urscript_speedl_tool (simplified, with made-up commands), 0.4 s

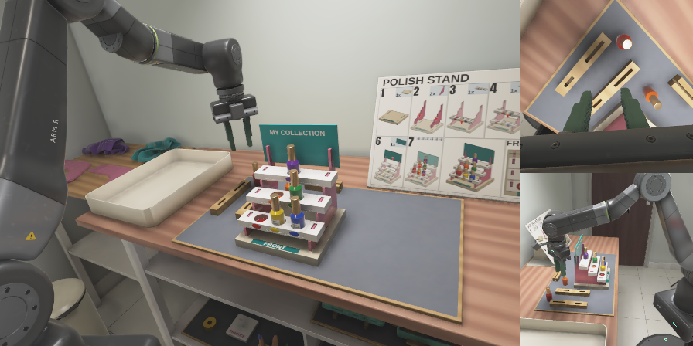R -95 268 796, 0 100 0, 96 0 29, 36. Base. Camera 436, -7 41 91, 99 16 0

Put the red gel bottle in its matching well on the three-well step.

speedl(in_tool([0.118, 0.082, 0.118, -0.01, -0.01, 0.50]), a=5)
rq_move(173)
set_base([0.000, 0.000, 0.000])
